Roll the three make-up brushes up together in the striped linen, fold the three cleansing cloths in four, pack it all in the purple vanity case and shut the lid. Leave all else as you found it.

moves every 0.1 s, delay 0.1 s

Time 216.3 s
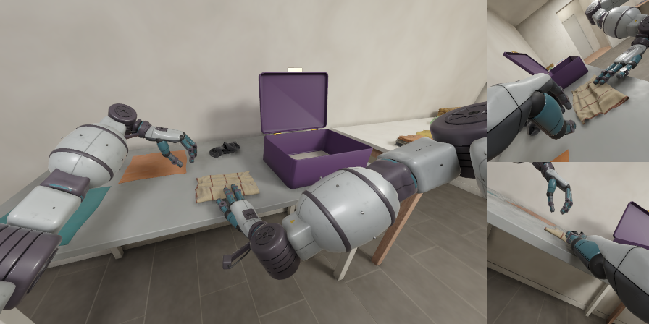C528 R499617358479587544476451584035t572628591i538677619m506690625e616528330 L446580405534594508409535479028t521466653i529418654m506417655e404570294 E484528

R498502505
R498502506
R498501506m500497503
R499500505
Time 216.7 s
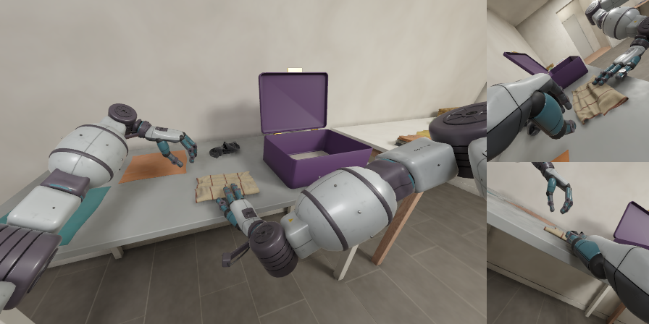C528 R498617360479587545477451584036t572628591i537677619m506690625e616528330 L446580405534594508409535479028t521466653i529418654m506417655e404570294 E484528

R499501505
R498501506
R498501506
R498501506
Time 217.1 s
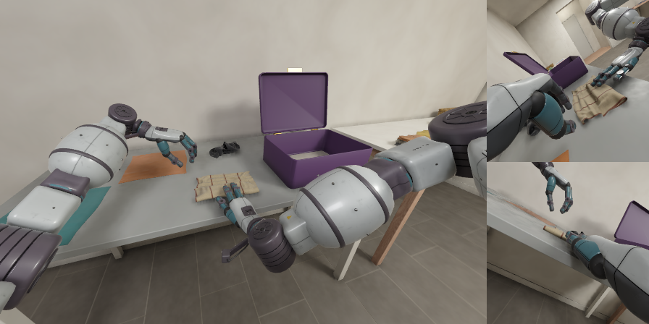C528 R497617362479587545477451584035t572628591i537677619m506689626e615528331 L446580405534594508409535479028t521466653i529418654m506417655e404570294 E484528

R499501505
R499500505
R499500505m501499502
R498501506
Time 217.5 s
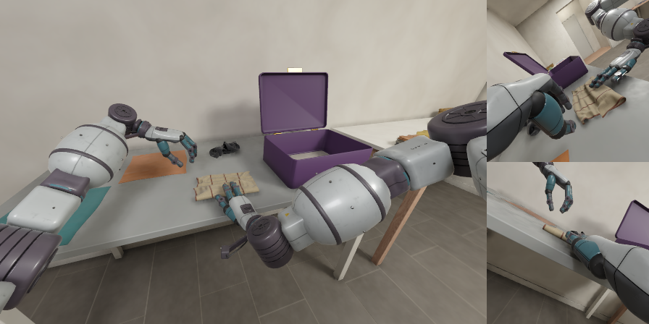C528 R497617364479587545477451584035t572628591i537678619m506688627e615527331 L446580405534594508409535479028t521466653i529418654m506417655e404570294 E484528

R498501506m500500501
R498501506m500500501
R499501506m500499500
R499501505
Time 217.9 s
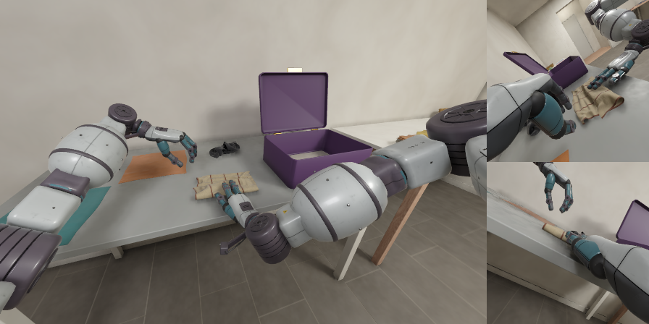C528 R496617367479587545477451584035t572628591i537678619m507690626e614527331 L446580405534594508409535479028t521466653i529418654m506417655e404570294 E484528

R499502505m500494506
R499503506m500499500
R499503505m500501498
hold
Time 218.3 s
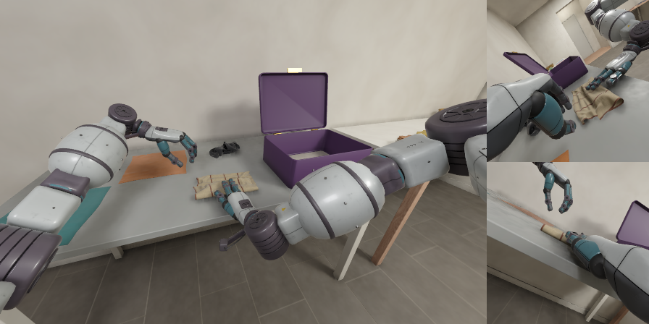C528 R495616369479586546477450584034t572628591i537677619m506688629e614527331 L446580405534594508409535479028t521466653i529418654m506417655e404570294 E484528

Rm500501497
Rm500501497
Rm500501496
hold
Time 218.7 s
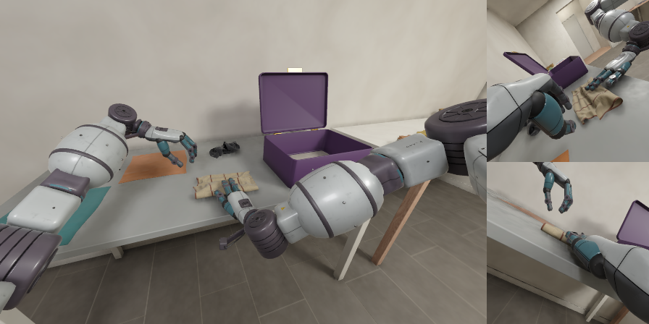C528 R495616370479586545477450584035t572628591i537677619m506689627e614527331 L446580405534594508409535479028t521466653i529418654m506417655e404570294 E484528

R500501501m500500496
hold
R500500501m500497502
R499501502m500499503
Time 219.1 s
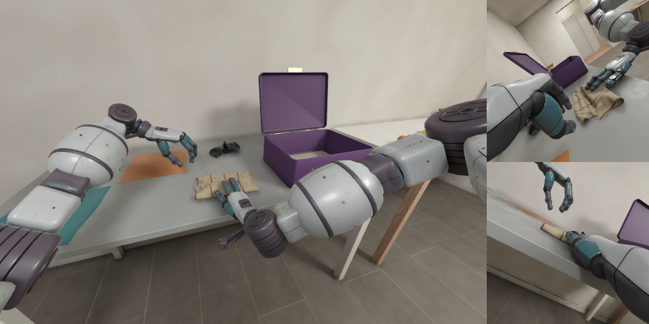C528 R495617370479587545476451584035t572628591i537677619m506690623e614527331 L446580405534594508409535479028t521466653i529418654m506417655e404570294 E484528

R499502504m500499503
R499502505m500498505
R498502505m500498504
R498501505
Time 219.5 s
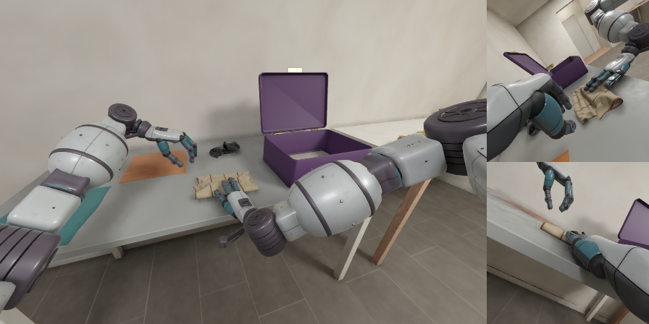C528 R495617371479587545476451584036t572628591i537677619m507691623e613527331 L446580405534594508409535479028t521466653i529418654m506417655e404570294 E484528

R499501506m499498503
R499501506m499497504
R499501505
R498500505
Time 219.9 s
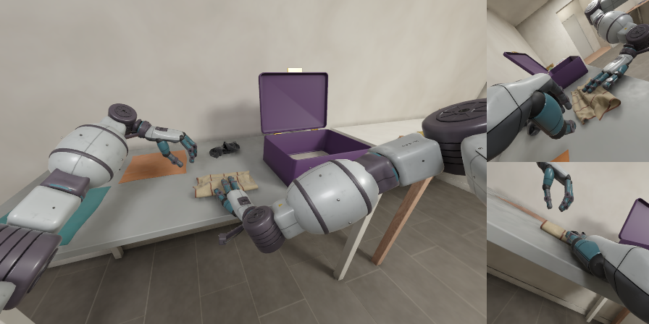C528 R494618373479587545477451584035t572628591i537677619m506690626e613527332 L446580405534594508409535479028t521466653i529418654m506417655e404570294 E484528

R498500505
R498500505m501500500
R499501504m500500499
hold
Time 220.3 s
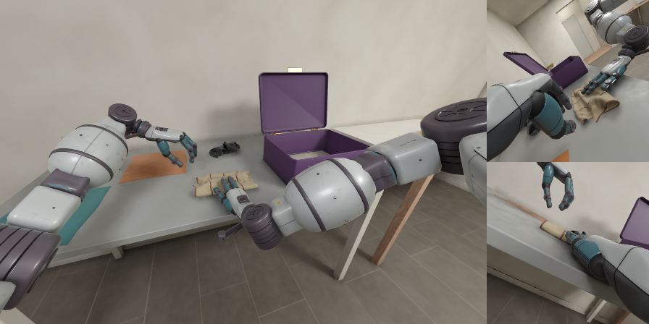C528 R494618375479587544476452584034t572628591i537677619m506688628e612527332 L446580405534594508409535479028t521466653i529418654m506417655e404570294 E484528

R500500501m500501499
Rm500501499
Rm500501499
hold
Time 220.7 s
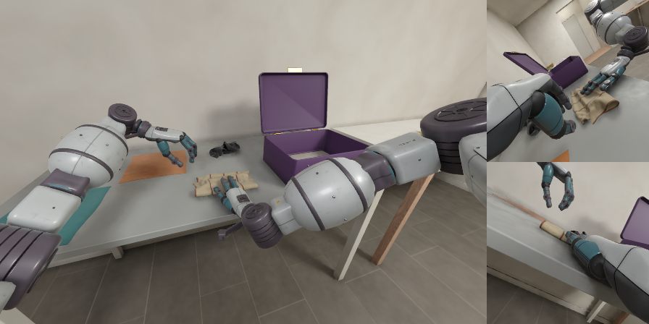C528 R494618376479587544476452584035t572628591i537677619m506689626e612527332 L446580405534594508409535479028t521466653i529418654m506417655e404570294 E484528

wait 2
R500501500
R500502500
hold
R500502499t500500501
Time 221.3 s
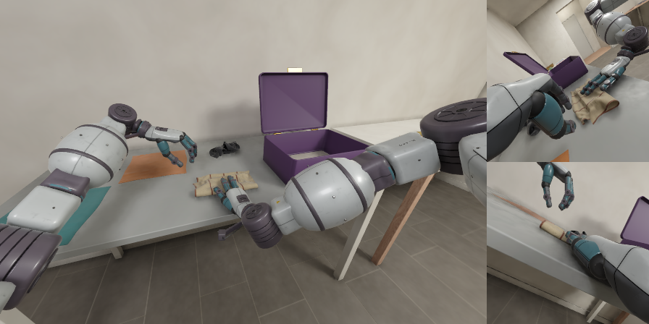C528 R494618376479587544476451584035t572628591i537677619m506690626e612527332 L446580405534594508409535479028t521466653i529418654m506417655e404570294 E484528

R500502497
R501502495
R502501494
R502501494t501500500
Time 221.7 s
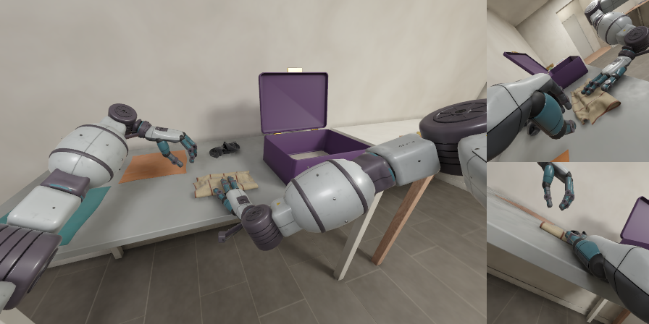C528 R494618375479587544477451584036t573628592i538678618m506690626e612527332 L446580405534594508409535479028t521466653i529418654m506417655e404570294 E484528

R501502495
R501502495t501500500
R502502494t499501500i500498502
R502501494t499500500
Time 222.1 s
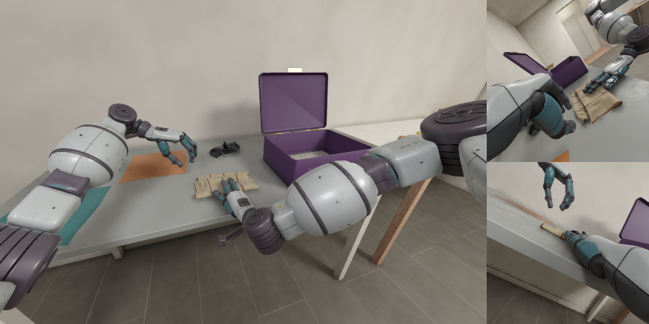C528 R494618373479587545477451584037t575627592i538678618m506690625e613528332 L446580405534594508409535479028t521466653i529418654m506417655e404570294 E484528

R502501495t501500500i500498503
R502502495t499500500i500498503
R502502494t499500500
R502502494t497501500m501499501
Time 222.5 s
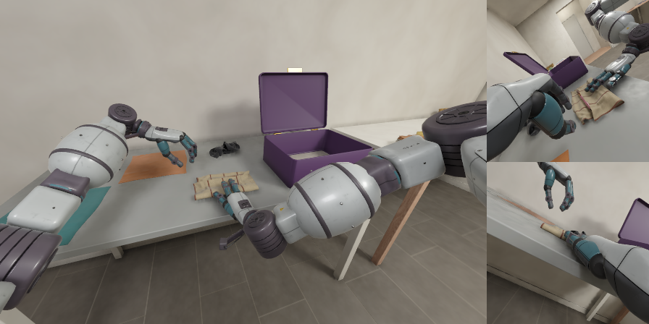C528 R495618370479587545477451584037t575627592i538679618m506690625e613528332 L446580405534594508409535479028t521466653i529418654m506417655e404570294 E484528

R502502494t498501500i500496504
R502502494
R502502494
R502502495i499497504m500499501
